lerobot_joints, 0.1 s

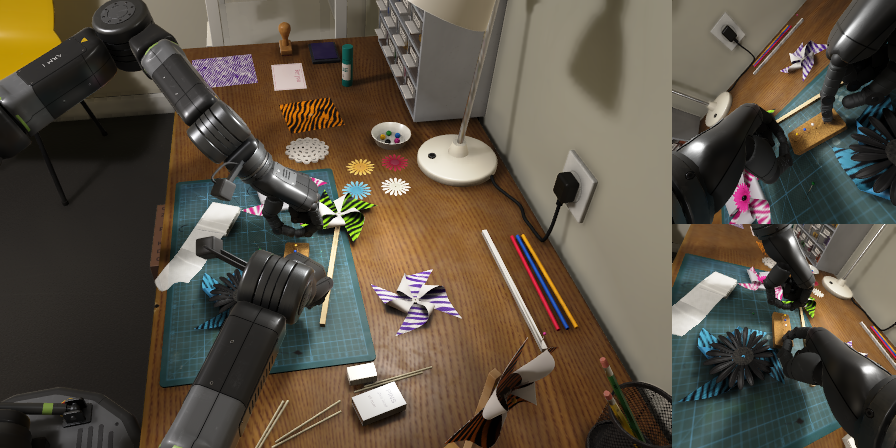R joints 103 41 -75 99 -84 62 -171, 563 -57 771, -19 17 -97, 62 79 2, 0, tips 33 78 94, 29 110 121, 5 40 64, -10 37 59, -22 38 55. L joints 129 34 -105 106 70 -63 66, 607 79 776, 0 0 -100, -97 24 0, 0, tips 17 -39 106, 19 -51 107, 7 -44 68, -10 -41 60, -21 -40 55. Torso joints 78. Camera 520 -628 1454, 16 72 -68, 98 -22 0
{"right_j1.pos": 103.2, "right_j2.pos": 40.5, "right_j3.pos": -75.1, "right_j4.pos": 99.2, "right_j5.pos": -84.4, "right_j6.pos": 61.5, "right_j7.pos": -171.1, "right_grip.pos": 0, "right_thumb_x.pos": 32.5, "right_thumb_y.pos": 77.8, "right_thumb_z.pos": 94.1, "right_index_x.pos": 28.7, "right_index_y.pos": 109.9, "right_index_z.pos": 121.4, "right_middle_x.pos": 5.2, "right_middle_y.pos": 40.1, "right_middle_z.pos": 63.7, "right_ring_x.pos": -9.8, "right_ring_y.pos": 37.3, "right_ring_z.pos": 58.5, "right_little_x.pos": -22.1, "right_little_y.pos": 37.9, "right_little_z.pos": 54.6, "left_j1.pos": 129.2, "left_j2.pos": 34.0, "left_j3.pos": -105.4, "left_j4.pos": 105.7, "left_j5.pos": 69.8, "left_j6.pos": -62.5, "left_j7.pos": 65.5, "left_grip.pos": 0, "left_thumb_x.pos": 17.4, "left_thumb_y.pos": -39.3, "left_thumb_z.pos": 106.2, "left_index_x.pos": 19.3, "left_index_y.pos": -51.0, "left_index_z.pos": 107.3, "left_middle_x.pos": 6.6, "left_middle_y.pos": -43.7, "left_middle_z.pos": 67.6, "left_ring_x.pos": -9.7, "left_ring_y.pos": -41.4, "left_ring_z.pos": 60.4, "left_little_x.pos": -21.5, "left_little_y.pos": -39.9, "left_little_z.pos": 54.6, "t1.pos": 78.1}

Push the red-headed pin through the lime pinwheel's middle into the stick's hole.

{"right_j1.pos": 103.4, "right_j2.pos": 40.2, "right_j3.pos": -75.5, "right_j4.pos": 99.0, "right_j5.pos": -84.6, "right_j6.pos": 62.1, "right_j7.pos": -170.7, "right_grip.pos": 0, "right_thumb_x.pos": 32.7, "right_thumb_y.pos": 77.6, "right_thumb_z.pos": 94.2, "right_index_x.pos": 26.7, "right_index_y.pos": 108.3, "right_index_z.pos": 122.0, "right_middle_x.pos": 5.8, "right_middle_y.pos": 40.7, "right_middle_z.pos": 63.6, "right_ring_x.pos": -9.7, "right_ring_y.pos": 37.6, "right_ring_z.pos": 59.0, "right_little_x.pos": -22.0, "right_little_y.pos": 38.0, "right_little_z.pos": 54.5, "left_j1.pos": 129.2, "left_j2.pos": 34.0, "left_j3.pos": -105.4, "left_j4.pos": 105.7, "left_j5.pos": 69.9, "left_j6.pos": -62.6, "left_j7.pos": 65.5, "left_grip.pos": 0, "left_thumb_x.pos": 18.2, "left_thumb_y.pos": -42.2, "left_thumb_z.pos": 104.3, "left_index_x.pos": 19.5, "left_index_y.pos": -49.4, "left_index_z.pos": 106.3, "left_middle_x.pos": 6.5, "left_middle_y.pos": -44.0, "left_middle_z.pos": 67.2, "left_ring_x.pos": -9.7, "left_ring_y.pos": -41.4, "left_ring_z.pos": 60.5, "left_little_x.pos": -21.2, "left_little_y.pos": -39.8, "left_little_z.pos": 54.5, "t1.pos": 77.9}
